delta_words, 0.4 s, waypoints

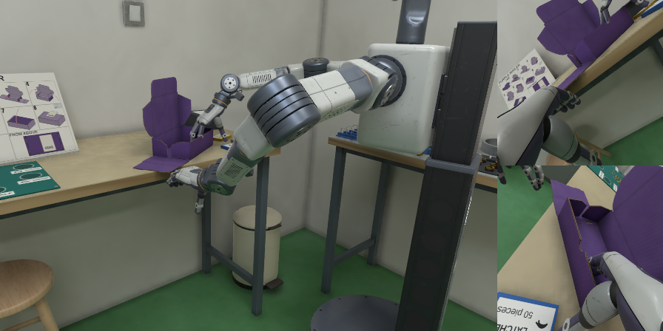R -128 343 1329, 9 99 7, -85 11 -52, 96, tips 16 -12 123, 21 105 124, 3 110 124, -12 107 122, -28 104 102. L -161 419 994, -33 87 38, 57 50 -65, 94, tips 15 8 124, 21 -101 125, 4 -101 125, -13 -102 122, -28 -101 104. Camera 1186, 1 31 95, 100 -3 0

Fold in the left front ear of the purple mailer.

R right 1 down 13 near 1 tipaway 1 tipright 2t500500500i500500500m499509499r500500500l500500500 L left 3 down 1 tipaway 0 close 1t500500500i500500500m500500500r500500500l500499500
